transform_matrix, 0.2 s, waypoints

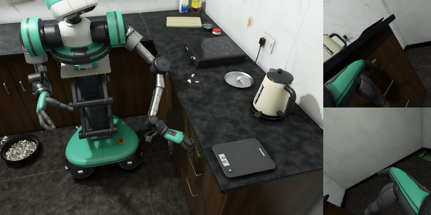R 556 -76 364, 48 73 -48, 83 -55 -2, 96, tips 15 -12 123, 21 106 124, 4 106 125, -13 107 122, -28 104 102. L 598 435 52, 25 30 -92, -50 -78 -39, 96, tips 15 12 123, 21 -106 124, 4 -106 125, -12 -106 122, -28 -104 102. Camera 1357 150 1052, -74 17 -66, 23 97 0
right matrix: 0.281 0.833 0.477 0.556 0.392 -0.554 0.735 -0.076 0.876 -0.019 -0.482 0.364; gripper: 0.096; thumb: 0.015 -0.012 0.123; index: 0.021 0.106 0.124; middle: 0.004 0.106 0.125; ring: -0.013 0.107 0.122; little: -0.028 0.104 0.102
left matrix: 0.829 -0.497 0.255 0.598 -0.556 -0.775 0.299 0.435 0.049 -0.390 -0.920 0.052; gripper: 0.096; thumb: 0.015 0.012 0.123; index: 0.021 -0.106 0.124; middle: 0.004 -0.106 0.125; ring: -0.012 -0.106 0.122; little: -0.028 -0.104 0.102

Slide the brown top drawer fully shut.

right matrix: 0.281 0.832 0.478 0.556 0.392 -0.554 0.735 -0.077 0.876 -0.019 -0.482 0.364
left matrix: 0.833 -0.493 0.252 0.598 -0.552 -0.778 0.301 0.442 0.048 -0.390 -0.920 0.051; ring: -0.015 -0.112 0.120; little: -0.029 -0.105 0.102
